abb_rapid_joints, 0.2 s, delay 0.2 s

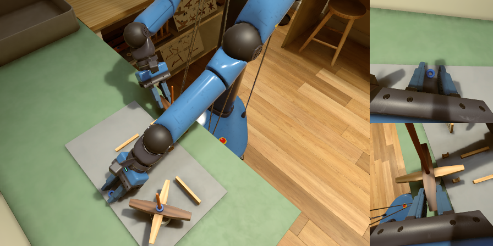R joints -16 -7 106 32 -76 125, 432 3 78, 22 60 -77, 94 -35 0, 24. L joints -11 35 35 18 -23 157, 749 55 29, 70 -26 -67, -35 -94 0, 30. Torso joints 755. Base. Camera 816 327 724, -46 -29 -84, -57 82 4
T_ROB_R: MoveAbsJ [-15.6,-6.5,106.0,32.2,-76.0,124.8], vmax, fine, tool0;
T_ROB_R: g_MoveTo 23.8;
T_ROB_L: MoveAbsJ [-11.3,35.0,34.8,18.0,-22.8,156.9], vmax, fine, tool0;
T_ROB_L: g_MoveTo 30.0;
Set_torso [754.5];
Set_base [0.0,0.0,0.0];

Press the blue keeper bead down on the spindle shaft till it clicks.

T_ROB_R: MoveAbsJ [-15.7,-6.5,106.0,32.2,-76.1,124.8], vmax, fine, tool0;
T_ROB_R: g_MoveTo 41.8;
T_ROB_L: g_MoveTo 0.0;
Set_base [-0.1,0.0,0.0];
